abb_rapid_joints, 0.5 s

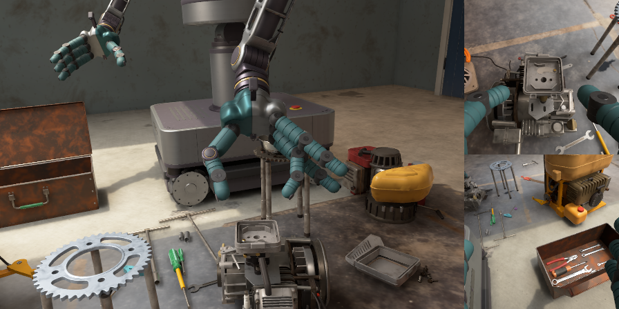R joints 69 94 31 89 3 30 -50, 523 -92 478, 24 87 -43, 96 -28 -4, 202, tips 0 -119 232, 37 116 235, 0 116 235, -37 116 235. L joints 103 101 23 80 -21 -60 61, 178 771 269, 23 72 -65, 96 -29 1, 102, tips 0 69 232, 37 -161 209, 0 -61 235, -37 -161 209. Torso joints 41. Camera 400 1428 566, -24 -92 -31, -96 27 -5
T_ROB_R: MoveAbsJ [68.9,94.0,30.6,89.2,2.8,30.0,-49.9], vmax, fine, tool0;
T_ROB_R: g_MoveTo 201.7;
T_ROB_R: Set_thumb [0.0,-119.0,232.1];
T_ROB_R: Set_index [36.8,116.3,234.7];
T_ROB_R: Set_middle [0.0,116.3,234.7];
T_ROB_R: Set_ring [-36.8,116.3,234.7];
T_ROB_L: MoveAbsJ [102.8,100.5,23.3,79.7,-20.7,-59.5,60.7], vmax, fine, tool0;
T_ROB_L: g_MoveTo 102.0;
T_ROB_L: Set_thumb [0.0,69.1,232.0];
T_ROB_L: Set_index [36.8,-161.3,209.4];
T_ROB_L: Set_middle [0.0,-61.2,234.7];
T_ROB_L: Set_ring [-36.8,-161.3,209.4];
Set_torso [41.3];

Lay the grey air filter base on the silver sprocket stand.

T_ROB_L: MoveAbsJ [102.9,100.3,23.3,80.0,-20.7,-59.5,60.8], vmax, fine, tool0;
T_ROB_L: g_MoveTo 95.9;
T_ROB_L: Set_thumb [0.0,64.0,232.0];
T_ROB_L: Set_index [36.9,-165.4,205.2];
T_ROB_L: Set_middle [0.0,-61.1,234.6];
T_ROB_L: Set_ring [-36.9,-165.4,205.2];
